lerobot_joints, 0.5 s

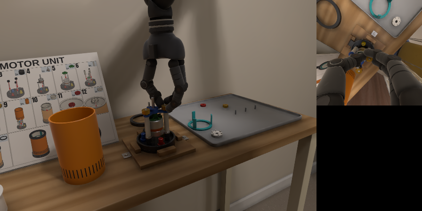R joints 95 27 -118 128 -67 -11 -4, 526 -76 133, 0 0 -100, -98 -20 0, 3, tips 0 -19 174, 15 -5 170, -15 19 177. Torso joints 890. Base. Camera 163 308 307, 68 -66 -32, -71 -70 -7
{"j1.pos": 95.1, "j2.pos": 26.6, "j3.pos": -117.6, "j4.pos": 127.6, "j5.pos": -67.2, "j6.pos": -11.4, "j7.pos": -4.1, "grip.pos": 2, "thumb_x.pos": 0.0, "thumb_y.pos": -19.2, "thumb_z.pos": 174.0, "index_x.pos": 15.2, "index_y.pos": -5.2, "index_z.pos": 169.7, "middle_x.pos": -15.2, "middle_y.pos": 18.5, "middle_z.pos": 177.4, "t1.pos": 889.5, "forward.pos": 0.0, "left.pos": 0.0, "turn_left.pos": 0.0}

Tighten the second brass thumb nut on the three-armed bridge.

{"j1.pos": 95.0, "j2.pos": 26.3, "j3.pos": -117.6, "j4.pos": 127.4, "j5.pos": -67.2, "j6.pos": -11.3, "j7.pos": -5.7, "grip.pos": 3, "thumb_x.pos": 0.0, "thumb_y.pos": -21.5, "thumb_z.pos": 174.5, "index_x.pos": 15.2, "index_y.pos": 2.9, "index_z.pos": 171.7, "middle_x.pos": -15.2, "middle_y.pos": 20.4, "middle_z.pos": 177.4, "t1.pos": 890.0, "forward.pos": 0.0, "left.pos": 0.0, "turn_left.pos": 0.0}
